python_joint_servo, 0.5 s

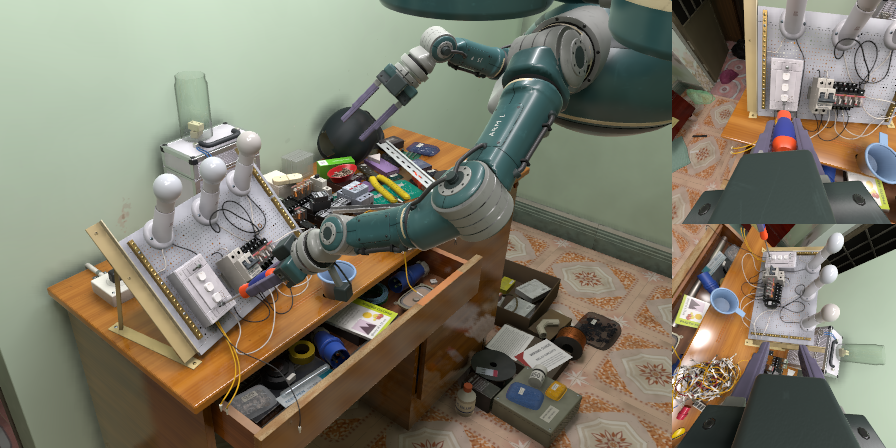R joints 53 8 -57 88 -137 65 128, 439 96 431, 43 57 -69, 75 19 63, 42. L joints -21 60 -6 86 -148 16 -136, 355 458 272, 73 13 -67, 29 -95 13, 25. Torso joints 683. Camera -317 1025 909, 56 -65 -51, -75 -66 0
right.servo_j([0.918, 0.143, -0.987, 1.537, -2.396, 1.127, 2.225])
right.gripper.move(0.042)
left.servo_j([-0.371, 1.046, -0.104, 1.509, -2.579, 0.281, -2.369])
left.gripper.move(0.025)
torso.move(0.683)

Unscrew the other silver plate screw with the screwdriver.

left.servo_j([-0.357, 0.747, 0.207, 1.491, -2.263, 0.440, -1.842])
left.gripper.move(0.000)
